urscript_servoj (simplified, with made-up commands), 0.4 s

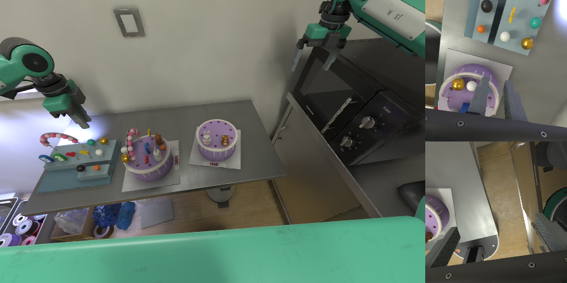R joints 103 51 -88 81 -83 103 -149, 653 -379 349, 0 1 -100, 0 -100 -1, 110. L joints 98 68 -92 108 94 -94 -39, 536 391 248, 0 0 -100, 98 19 0, 22. Torso joints 669. Base. Camera 130 -5 632, 61 -4 -79, -7 -100 0
right: servoj([1.8021, 0.8902, -1.5331, 1.4145, -1.4522, 1.8029, -2.5999])
right: rq_move(0)
left: servoj([1.7080, 1.1865, -1.6064, 1.8863, 1.6473, -1.6392, -0.6790])
left: rq_move(205)
set_torso([0.669])
set_base([0.000, 0.000, 0.0000])

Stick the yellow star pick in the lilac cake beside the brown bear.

right: servoj([1.8031, 0.8886, -1.5331, 1.4115, -1.4521, 1.8046, -2.6011])
left: servoj([1.6778, 1.2961, -1.6655, 1.7747, 1.5980, -1.5760, -1.0202])
set_torso([0.667])
set_base([0.000, 0.000, -0.0001])
